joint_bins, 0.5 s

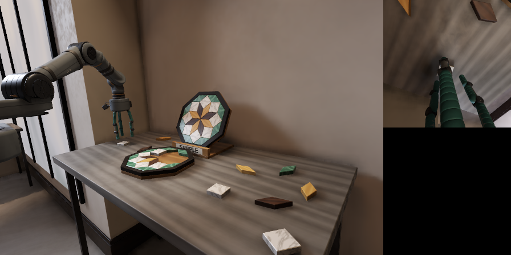R joints -2 -26 55 70 -18 64 26, 629 225 59, 0 0 -100, -26 -97 0, 71. Torso joints 768. Base. Camera 76 -834 317, 70 68 -21, 69 -72 -6

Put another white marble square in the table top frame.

122 130 136 120 127 129 129 142 128 128 128 128
